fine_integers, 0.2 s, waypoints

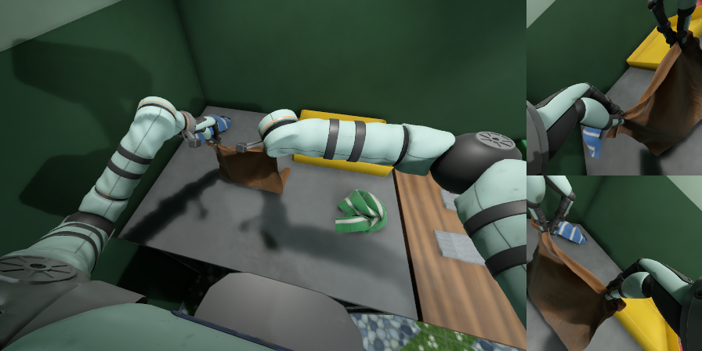R 502 117 976, 11 13 -98, 97 21 14, 0, tips 12 34 106, 17 43 106, 2 41 106. L 503 278 964, 11 -13 -98, -97 21 -14, 0, tips 12 -34 105, 18 -43 106, 3 -41 104. Base. Head 14 49. Camera 121 21 1382, 56 16 -81, 25 -97 -2
50215,11657,97564,19550,24369,2754,0,1158,3422,10571,1721,4264,10563,205,4111,10569,50269,27806,96358,-19587,24350,-2722,0,1169,-3409,10473,1795,-4301,10579,315,-4075,10437,0,0,0,2497,8484

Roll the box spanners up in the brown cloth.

50525,11703,97941,19539,24371,2765,22,1495,5703,9788,1624,2702,9847,349,3502,10269,50566,27843,96611,-19592,24349,-2729,0,1743,-6857,8482,1516,-1845,9263,435,-3158,9872,21,-2,0,2478,8480
